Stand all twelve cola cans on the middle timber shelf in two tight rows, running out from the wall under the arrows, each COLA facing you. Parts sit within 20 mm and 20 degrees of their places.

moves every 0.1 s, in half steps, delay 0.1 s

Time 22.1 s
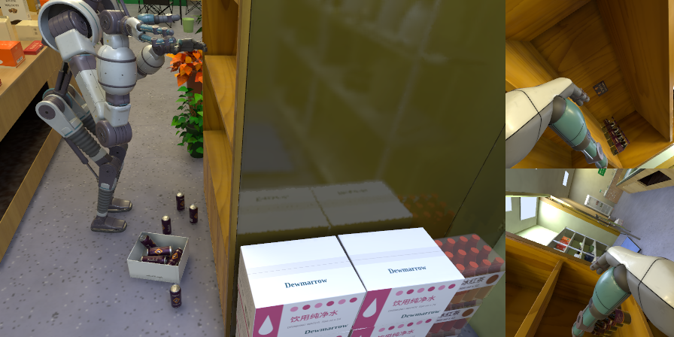C534 R437563552599487501504517402119t521486652i530630654m506630655e365681576 L429623701534493406407509465119t521513652i530370654m506370654e314701798

hold
B500499500
B498496500
B496491500
B494486500
B492481500
B490477500
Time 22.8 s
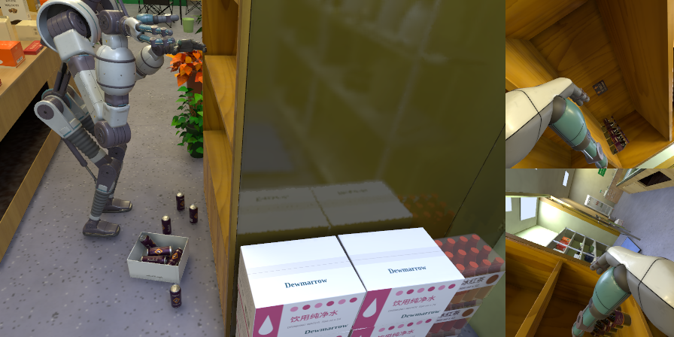C534 R436563548599487501503517402119t521486652i530630654m506630655e363681571 L428623697534492406407509465119t521513652i530370654m506370654e312701793

B489473500
B488470500
B487467500
B485465500
B484463500
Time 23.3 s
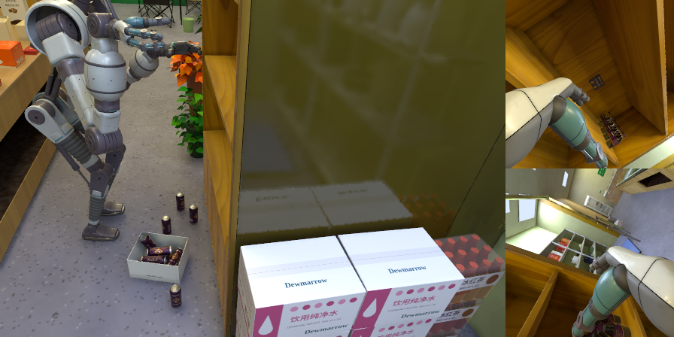C534 R432563534599487501503517402119t521486652i530630654m506630655e360681558 L424623683534492406407509465119t521513652i530370654m506370654e308701781

B483461500
B483460500
B483459500
B484460500
B484460500
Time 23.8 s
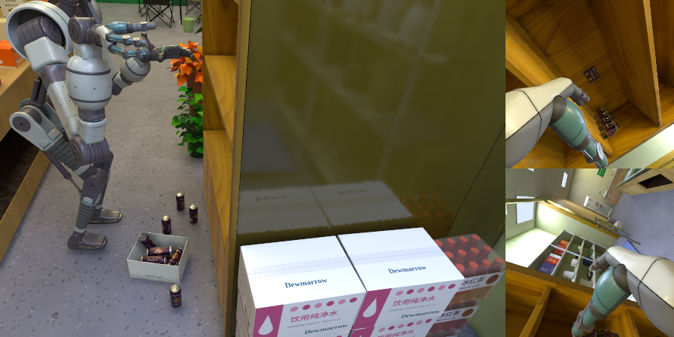C534 R425563514599487501503517402119t521486652i530630654m506630655e353681538 L417623663534493406407509465119t521513652i530370654m506370654e301701760

B484462500
B485464500
B486466500
B487469500
B488472500
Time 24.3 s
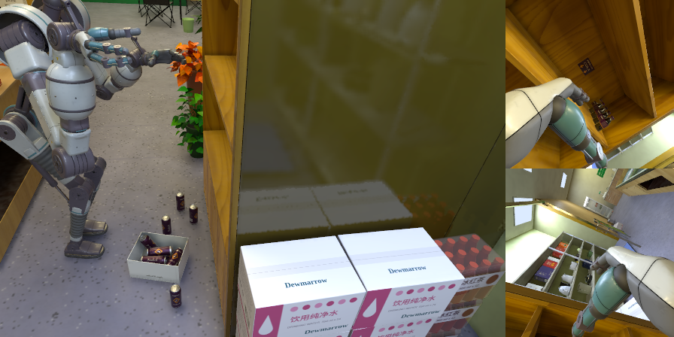C534 R418563494599487501504517402119t521486652i530630654m506630655e346681518 L410623643534493406407509465119t521513652i530370654m506370654e295701740

B490476500
B492480500
B493484500
B495489500
B497493500
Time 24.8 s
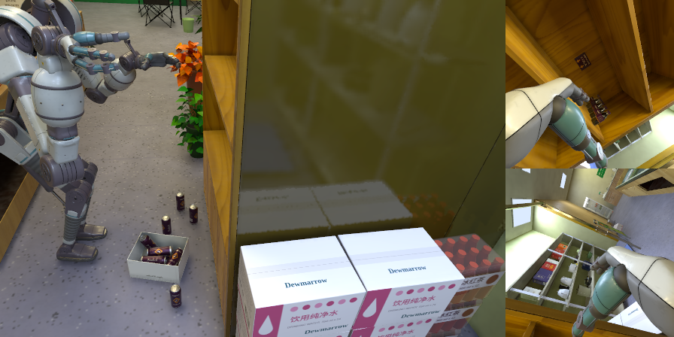C534 R414563481599487501504517402119t521486652i530630654m506630655e342681505 L406623630535493406407509465119t521513652i530370654m506370654e291701727

hold
hold
hold
hold
hold
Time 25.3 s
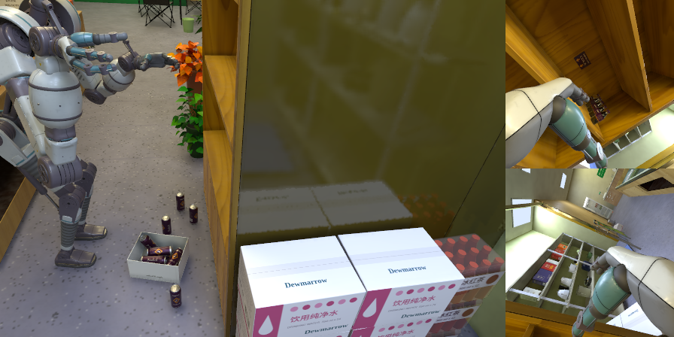C534 R414563480599487501504517402119t521486652i530630654m506630655e342681504 L406623629534493406407509465119t521513652i530370654m506370654e290701727

hold
hold
hold
hold
R500504500e508506507 L500504500e497506495
R502514499e522516523 L500514500e495520485
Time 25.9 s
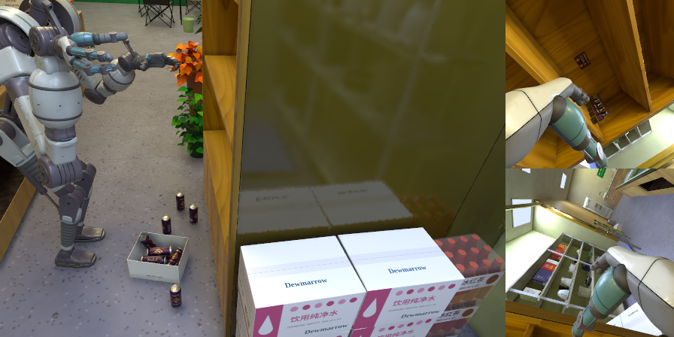C534 R414563480599487501504517402119t521486652i530630654m506630655e342681504 L406623629534493406407509465119t521513652i530370654m506370654e290701727

R503524501e533526533 L500524500e493534475
R504532500e535534532 L502532499e494546474
R503538501500500500500e535540528 L502538499e497552475
R500546500e532546527 L500546500501500502500e493564461
R500550500e529550528 L500554500499500503500e480574439
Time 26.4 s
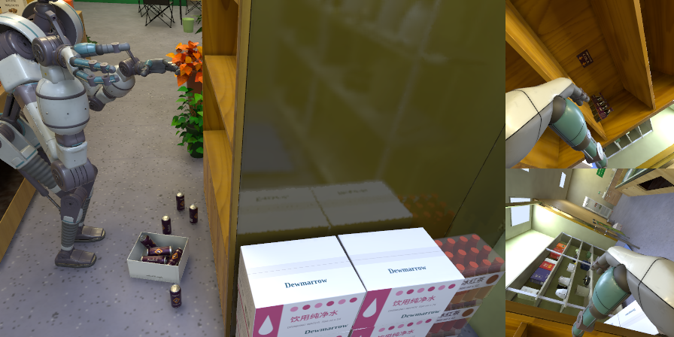C534 R414573480599488502504517402119t521486652i530630654m506630655e350691512 L406632629534493406407508465119t521513652i530370654m506370654e288713719

R500552500e523552531 L502568499499500503500e471570443
R500552500e522550527 L503572501500500504500e475558470
R500546500e519544517 L503568501500500504500e485548492
R500542500e519542511 L501562502498500505500e488544497
R500542500e518540509 L500562500498500505500e488544499
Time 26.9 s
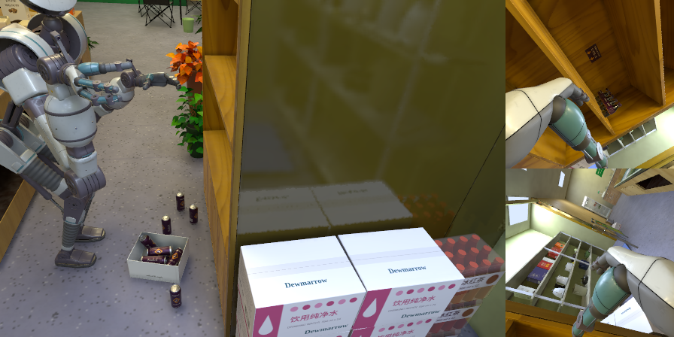C534 R414585480599488502504517402119t521486652i530630654m506630655e355703518 L406649629535494406406505465119t521513652i530370654m506370654e283728712

R500544500e517542512 L500562500500500504500e488544499
R500546500e515544513 L502564499500500504500e488544499
R500546500e513544514 L502564499500500504500e488542499
R500544500e514542511 L502560499500500504500e491542500
R500544500e515542513 L500558500500500504500e491542500
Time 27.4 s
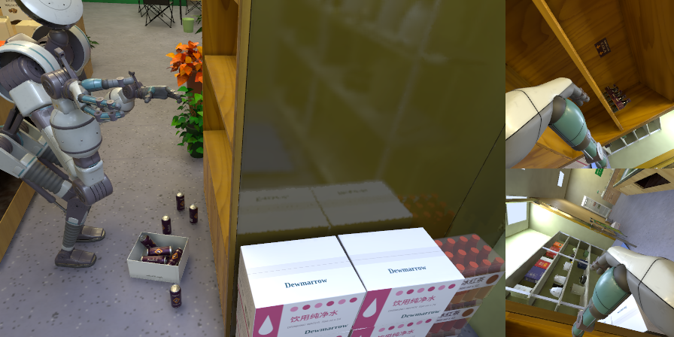C534 R414597480599488502504517402119t521486652i530630654m506630655e359715521 L407666629535495406406501465119t521513652i530370654m506370654e280739712

R500542500e516540510 L501556502500500504500e493542499
R500546500e512544512 L503560501500500504500e491542500
R500544500e513542509 L503558501500500504500e494540501
R500546500e513542509 L502562499500500504500e492540502
R502542499e516540506 L502558499500500504500e494542501
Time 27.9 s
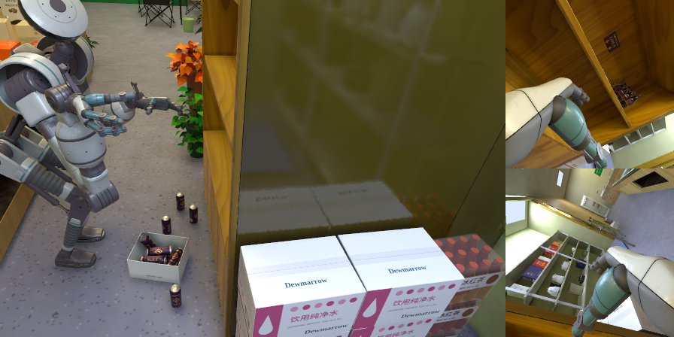C534 R414607480599488502504517402119t521486652i530630654m506630655e361723524 L407679629535496407406497465119t521513652i530370654m506370654e278747711

R503546501e514542507 L502560499500500504500e493542499
R507550501499500503500e509546505 L503560501500500504500e493542499
R512558501e502552504 L503562501500500504500e493542499
R513562500500500504500e496556502 L504566500500500504500e494544501
R513564500500500504500e497556499 L504564500500500504500e496544500
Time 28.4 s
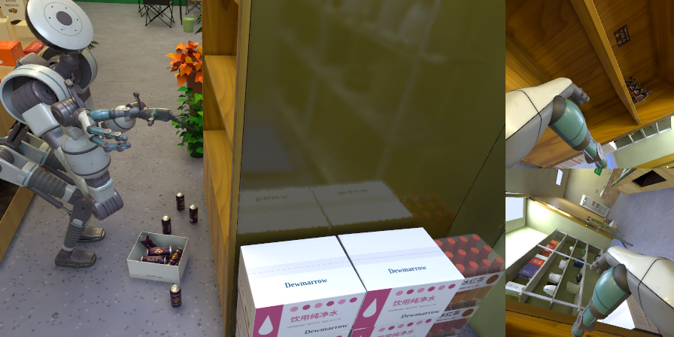C534 R416620480599489502504517402119t521486652i530630654m506630655e364735525 L408695629535497407407494465119t521513652i530370654m506370654e276758711

R516562501500500504500e498554496 L504564500500500504500e496544500
R516564501500500504500e497556499 L503564501500500504500e495546498
R518568500498500505500e496558500 L504568500500500504500e493546499
R518570500498500505500e496560502 L504570500500500504500e494546501
R516564501500500504500e500556496 L504564500500500504500e497548499
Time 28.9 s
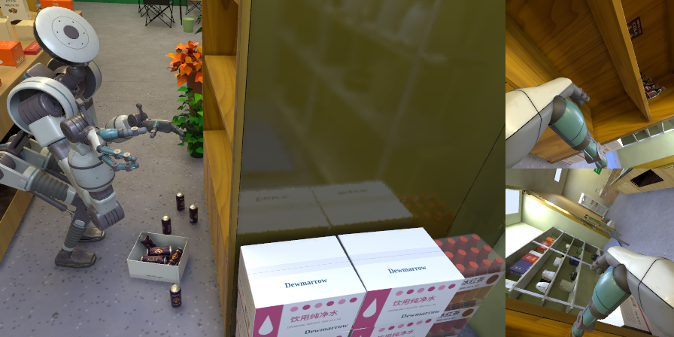C534 R421639480600494502503516401119t521486652i530630654m506630655e363753525 L409714629536498407407489465119t521513652i530370654m506370654e274772711

R514554502500500504500e507548488 L503554501500500504500e503550496
R510538502e511534486 L503538501e505542497
R507526501e506522493 L502526499499500503500e504524500
R503512501501500502500 Le500508500
hold
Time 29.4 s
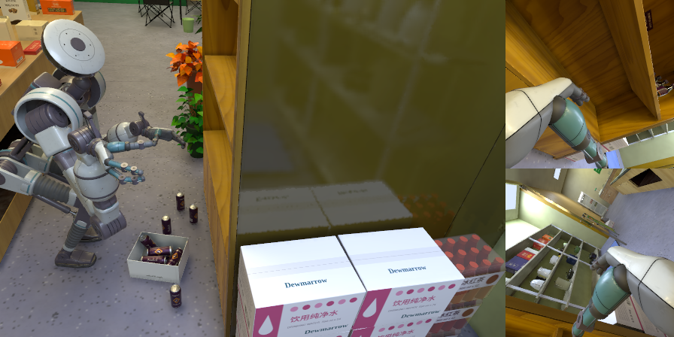C534 R423648481600496502502517401119t521486652i530630654m506630655e364761523 L410723629536499407407487465119t521513652i530370654m506370654e275781711

hold
hold
hold
R505510502497500504500t500501500i500499500m500499500
R513522505495500504500t500504501i500496501m500495500
R524538509491500509500t500508501i500493501m500492500
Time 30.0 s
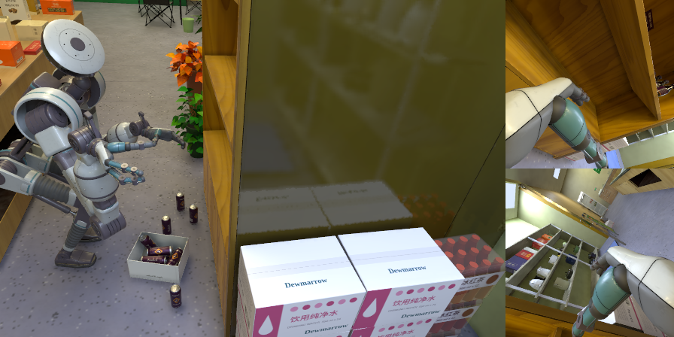C534 R423649481600498502502516401119t521487652i530628654m506630654e362762524 L409723629536499407407487465119t521513652i530370654m506370654e274781711

R534552511489500514500t500510501i500491501m500490500
R544568514485500520500t500511500i500490500m500489500
R552582517482498524500t500510500i500490500m500489500e436538510
R557594522481496525500t500501500i500501500m500499500e427538505
R559600523480494527500t500510501i500495500m500496500e429532500 L500502500
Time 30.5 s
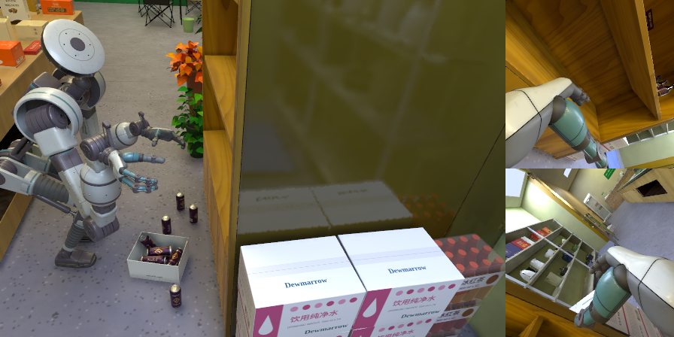C534 R434666485599514502501504400091t522502653i530614655m506614654e349770526 L409723629536499407407487465119t521513652i530370654m506370654e274780711

R556602525479490530500t500503500i500499500m500498500e435524493
R550602523480486532500t500504500i500497500m500495500e438516485
R542604524482484533500i500497500m500497500e437512479
R535606523484482532500t500508500i500494500m500497500e437508474 L500500500
R524606522488480530500t500499500i500501500m500499500e433506476
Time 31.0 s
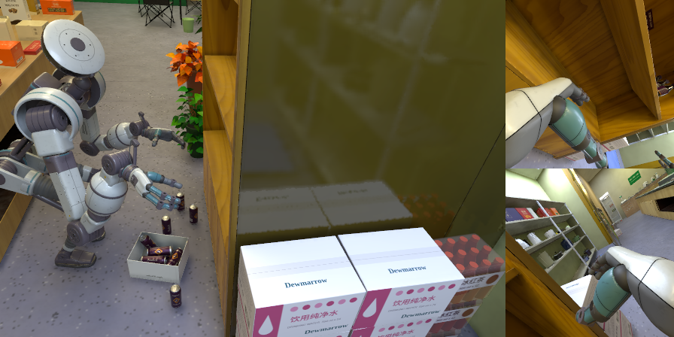C534 R447693491591540506512488402083t522507654i530611655m506610655e333775523 L409723629536499407407487465119t521513652i530370654m506370654e274781711

R512610521491478528500t500499500i500500499e431508480
R497612521495480527500e424510489
R487614519498482523500i500498500e419512496
R477612517501484517500e413514508
R467614515506486513500e407516519
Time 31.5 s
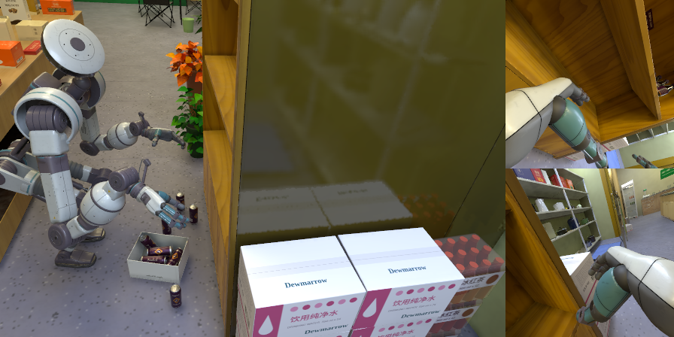C534 R448719496579559516530486406082t522507654i530609654m506609655e318777520 L409723629536499407407487465119t521513652i530370654m506370654e274780711

R460614514509488509500e402518531
R456614514510490506500e401514538
R453614513513494505500e400512545
R451612512514496502500e400506550
R450612510513498500500e400502556
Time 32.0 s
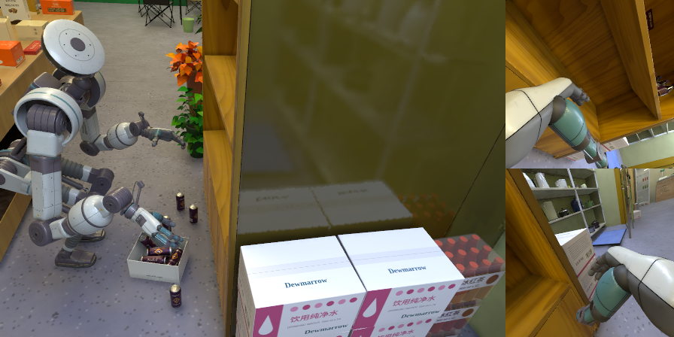C534 R438749501572564528540495409081t522507654i530609655m506609655e293781528 L409723629536499407407487465119t521513652i530370654m506370654e275781711

R448614511513500498500e392490533
R448614511514500496500e389478513
R447614510514502496500e388464488
R449614509514502493500e405468505
R449614509513502494500e428484540
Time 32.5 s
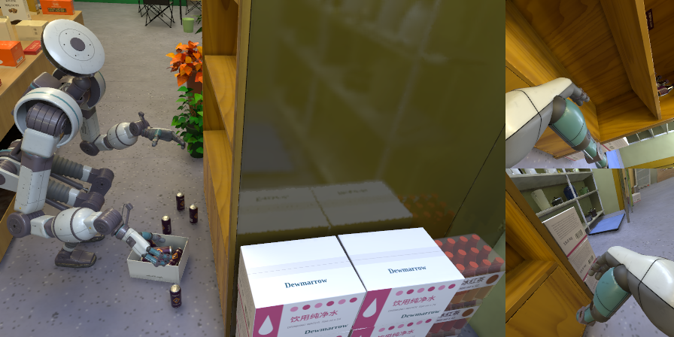C534 R425777504573559536541505409081t522507654i530609655m506609655e266777535 L409723629536499407407487465119t521513652i530370654m506370654e274780711

R451616510513502494500
R453616509510504493500
R455618508510504493500
R456618510508502494500
R460618510506502493500
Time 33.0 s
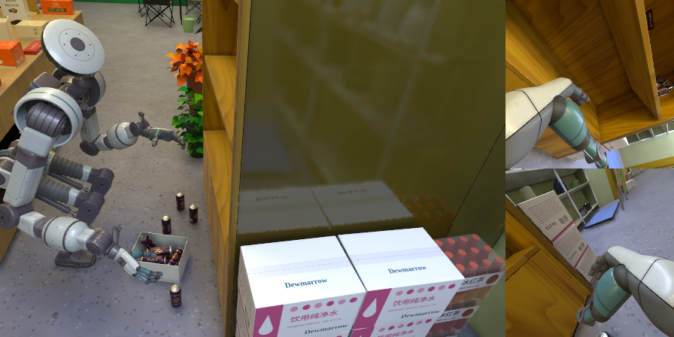C534 R414807506577550540540512409081t522507654i530609655m506609655e251773544 L409723629536499407407487465119t521513652i530370654m506370654e274780711

R462618509506504493500
R465620510504504494500
R468620511501502493500
R471622509499502494500
R475622507497500495500
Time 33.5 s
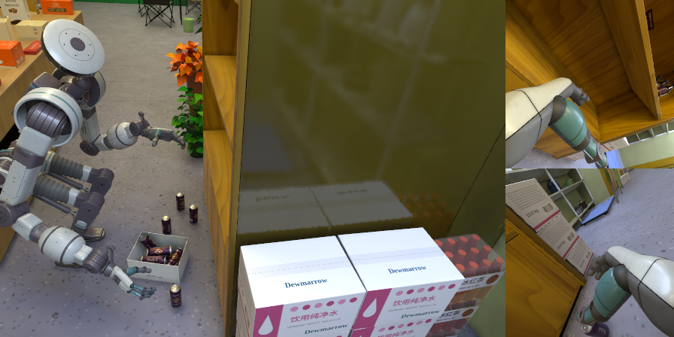C534 R405837509581543540539513409081t522507654i530609655m506609655e248772544 L409723629536499407407487465119t521513652i530370654m506370654e274780711

R478622510495500494500
R480620509493500494500
R484618514491500495500e561528502
R493612512492500497500
R504602518492500497500
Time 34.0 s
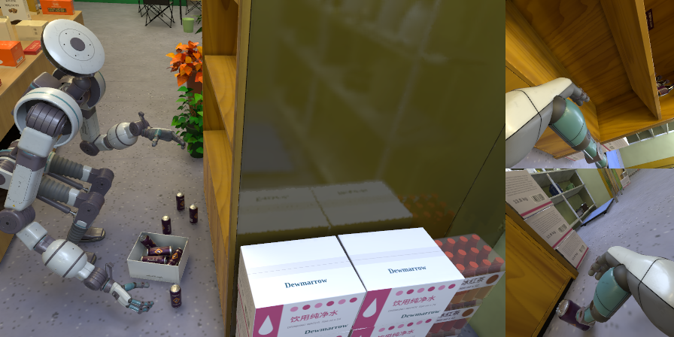C534 R400867511583540538539506408081t522507654i530609655m506609655e258775538 L409723629536499407407487465119t521513652i530370654m506370654e274780711

R514588516493500499500
R519570517494500501500
R522552514
R521532512498502501500
R519518508
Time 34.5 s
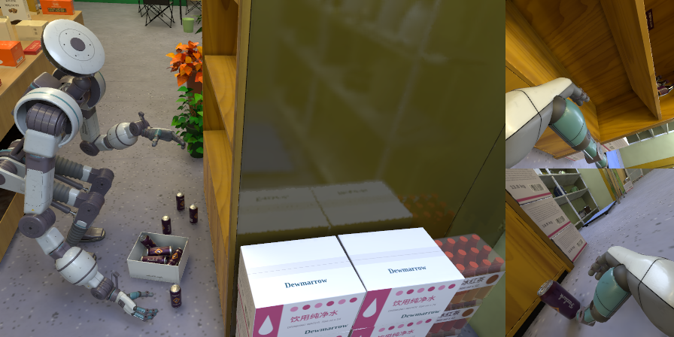C534 R403888516584540536540500408081t522507654i530609655m506609655e278782541 L410723629536499407407487465119t521513652i530370654m506370654e274781711

R512508506
hold
hold
hold
R510500502500494500500
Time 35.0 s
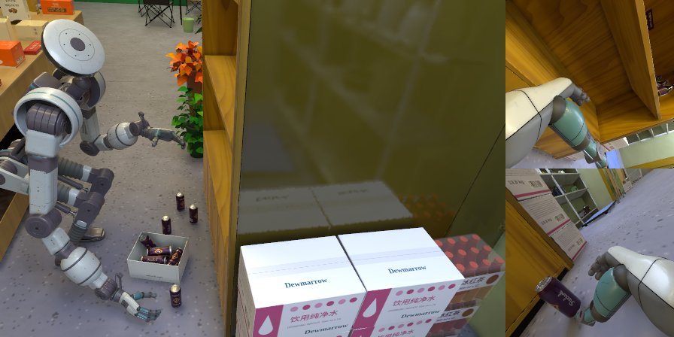C534 R405891517584540536539500408081t522507654i530609655m506609655e282783542 L409723629536499407407487465119t521513652i530370654m506370654e274781711

R520504504500490500500
R536506505500482500500
R543512511499474503500
R554512512498472501500
R555516518499474503500
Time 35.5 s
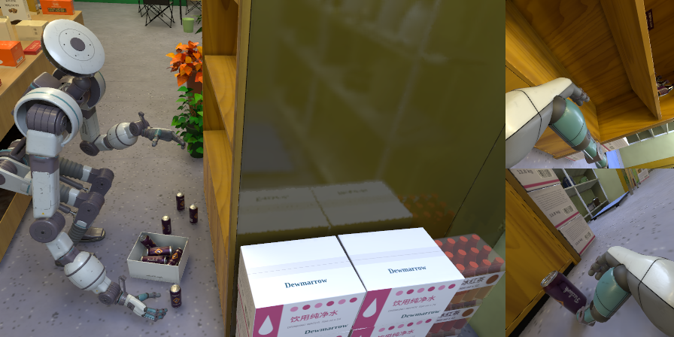C534 R413892519578541547552500414082t522507654i530609655m506609655e290783535 L409723629536499407407487465119t521513652i530370654m506370654e274781711

R553518524501482502500
R547520524501490502500
R539520526
R533518524
R525516521
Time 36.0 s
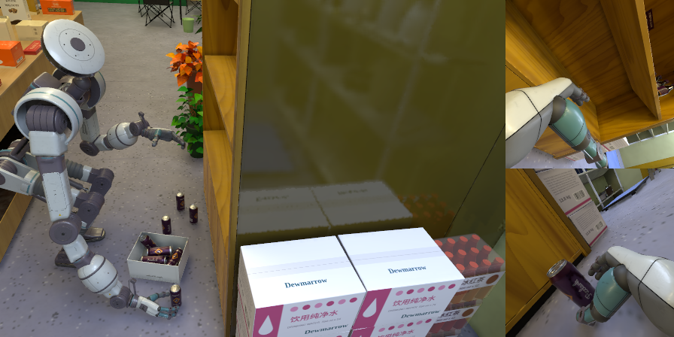C534 R424897525573541555561500420082t522507654i530609655m506609655e311782533 L410723629536499407407487465119t521513652i530370654m506370654e274781711

R521512517
R516510510
R511506508
hold
hold
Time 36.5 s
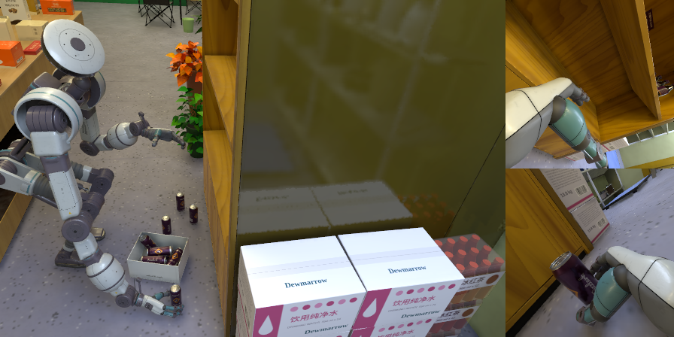C534 R429899529573541555561500420082t522507654i530609655m506609655e322783538 L410723629536499407407487465119t521513652i530370654m506370654e274781711

hold
R500502500
hold
hold
R499500498i500499500m500498500
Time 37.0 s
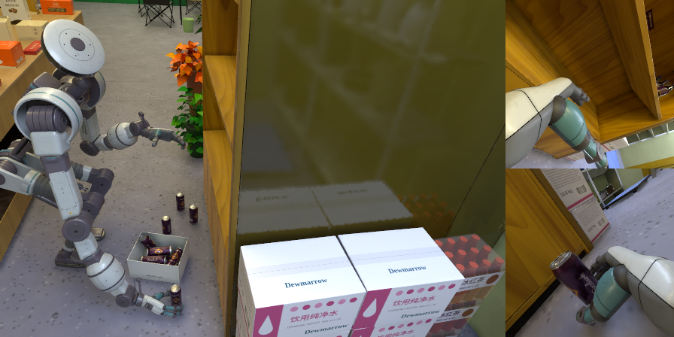C534 R429899529573541555561500420082t522507654i530609655m506609655e322783538 L410723629536499407407487465119t521513652i530370654m506370654e274781711

R498500496500498500500t500503500i500496500m500495500
Rt500507500i500492500m500492500
R499500498t500510500i500490500m500490500
Rt500510500i500489500m500489500
Rt500510500i500489500m500489500
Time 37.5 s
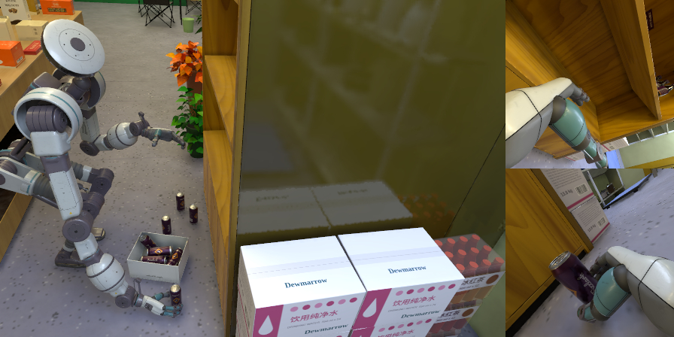C534 R428899528572541556561500421061t522516654i530598655m506598655e322782538 L409723629536499407407487465119t521513652i530370654m506370654e274781711

Rt500509500i500489500m500489500
Rt500497500i500494500m500499500
Rt500509499i500494499m500498499
Rt501522496i500488497m500495498
Rt502533493i500483495m500491497
Rt502531493
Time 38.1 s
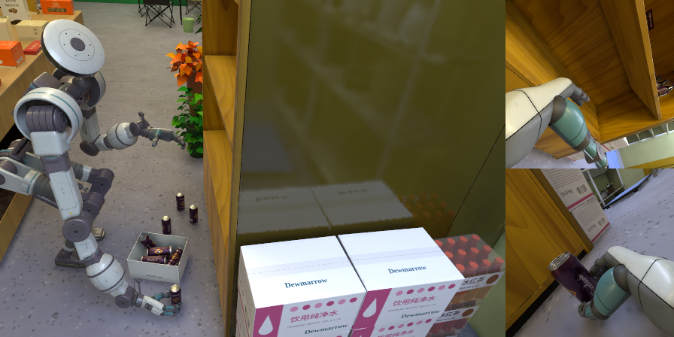C534 R428899528572541556561500421052t522519654i530591655m506592654e323782538 L409723629536499407407487465119t521513652i530370654m506370654e274781711

Rt502532493i500479495m500488497
hold
R500498500 Lt500499501i500501501m500502500
R500490500 L500502500503502501500t500495501i500505501m500505500
R500480500 L501502497504506503500t500492501i500508501m500508500
R501462502 L502502495506508504500t500489501i500509500m500510500
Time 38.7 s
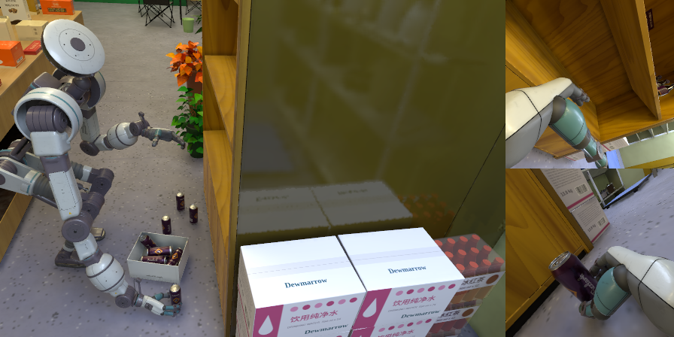C534 R428899528572541556561500421050t521521653i530591654m506592654e321783537 L410723629535499406407487465119t521512652i530373655m506372654e275780711

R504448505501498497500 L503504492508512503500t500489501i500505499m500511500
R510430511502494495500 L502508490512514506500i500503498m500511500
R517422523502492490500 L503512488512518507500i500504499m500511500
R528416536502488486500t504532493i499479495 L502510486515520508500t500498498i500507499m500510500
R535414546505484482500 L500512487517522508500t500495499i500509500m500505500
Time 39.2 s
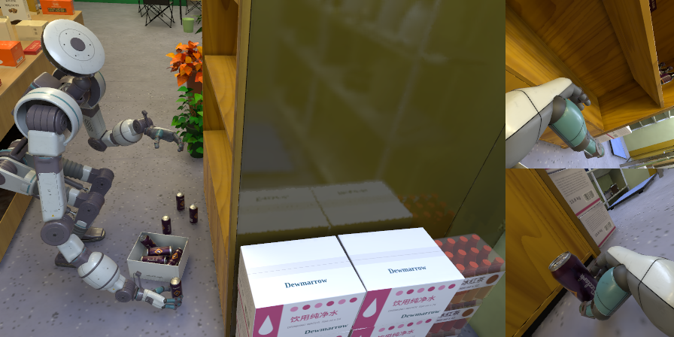C534 R431883532571538559564498423050t520521653i530591654m506592654e300781529 L410726626523509403404485476089t521498654i530387655m506391654e288776726

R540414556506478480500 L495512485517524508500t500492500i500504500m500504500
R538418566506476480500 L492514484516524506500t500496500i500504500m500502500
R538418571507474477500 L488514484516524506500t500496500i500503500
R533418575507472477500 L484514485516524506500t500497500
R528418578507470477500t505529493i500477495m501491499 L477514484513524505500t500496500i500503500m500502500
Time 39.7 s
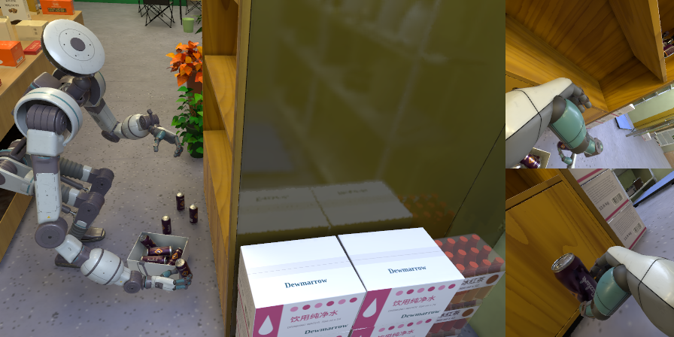C534 R440861548564524573577489437022t521538651i529579652m506583652e303779522 L407730622502524403402481493075t521490653i530395655m506396654e303768740

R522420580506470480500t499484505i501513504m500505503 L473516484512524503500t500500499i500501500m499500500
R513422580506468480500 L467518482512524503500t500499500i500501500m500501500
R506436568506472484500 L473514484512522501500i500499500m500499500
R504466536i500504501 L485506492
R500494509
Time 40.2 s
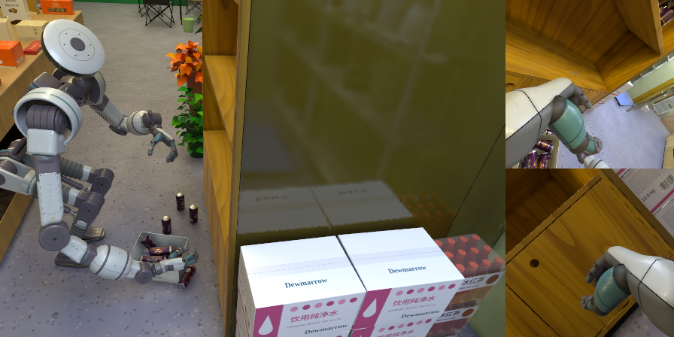C534 R443843567548512587587478455034t522531653i530585654m506586655e308776516 L400734618484533407403479509071t521488653i530397655m506397655e309762746

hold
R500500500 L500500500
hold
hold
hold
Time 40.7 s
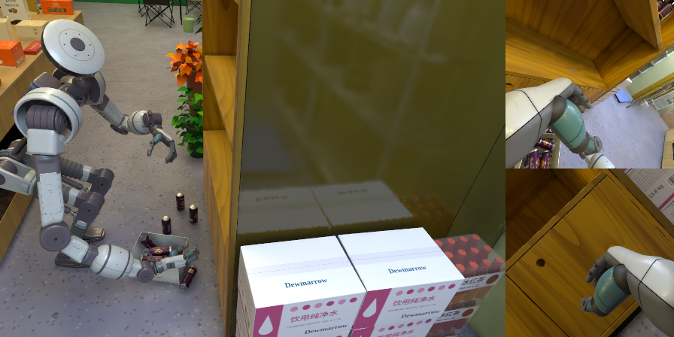C534 R443842568546511588587478457036t522530654i530586655m506586655e309776516 L399734618483534408403479510072t522488653i530396655m506396654e310762747

hold
R501498502496502500500t500501500i500499500m500499500
R504496503491502500500t500498500i500503500m500503500
R505496506486504502500t500494500i500506500m500506500
R508496507481506502500t500490500i500510500m500510500
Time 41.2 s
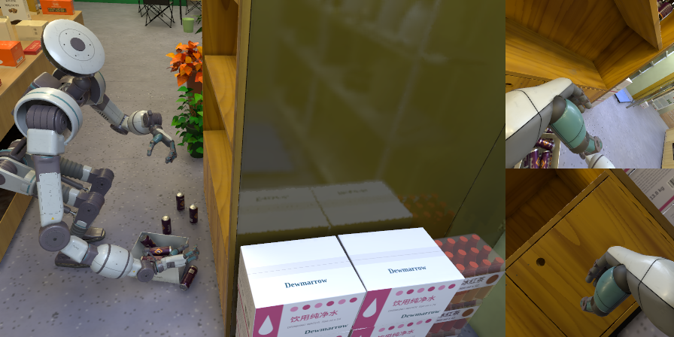C534 R443841569547513587587477457036t522530654i530586655m506586655e308776516 L399734618483534408403479510072t522488653i530396655m506396654e310762747

R511500515476506505500t500489500i500511500m500510500
R517504516471506509500t500491500m500508500
R518512520469504515500
R519518522469502519500
R521524521469500523500
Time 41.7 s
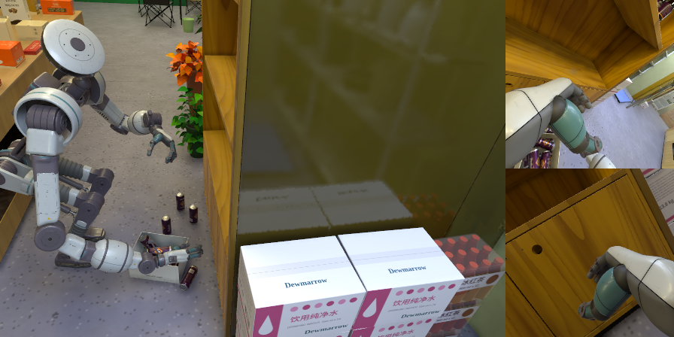C534 R447844572549537579587473459063t521516654i530599655m506600655e303776516 L399734618483534407403479510072t522488653i530396655m506396654e310762747

R522530518471500527500
R519532513473500528500
R515532508474500530500
R512530503473500532500
R512526501473500532500
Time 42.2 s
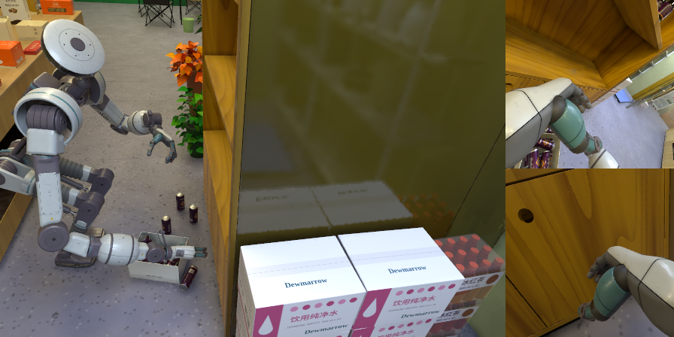C534 R452853575537565566592486463064t521516654i530599655m506600655e311774513 L399734618483534408403479510072t522488653i530396655m506396654e310762747

R509522496472502531500
R506518495474502530500
R506514493474500530500
R506512490472500531500
R503512492473498532500e566478485
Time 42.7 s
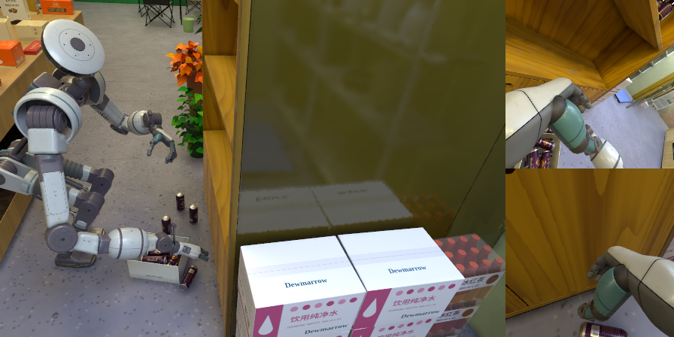C534 R453859573517586549593502463064t521516654i530600655m506600655e323770509 L399734618483534408403479510072t522488653i530396655m506396654e310762747

R502512495475496532500e569476487
R503510492477492531500e572476493
R500514496480488532500
R498516496481486531500
R497522499485484529500
